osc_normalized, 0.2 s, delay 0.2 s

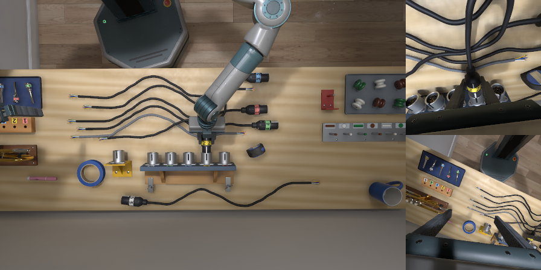R 519 -307 365, 0 0 -100, 0 100 0, 128. L 754 205 47, 45 -14 -88, 27 96 -1, 40. Base. Camera 676 216 1132, 5 -2 -100, 28 96 0

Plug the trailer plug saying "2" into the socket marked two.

[0.000, 0.000, 0.000, 0.000, 0.000, 0.000, -1.00, -0.002, -0.004, 0.001, 0.000, 0.000, 0.000, 0.99, 0.000, 0.000, 0.000]
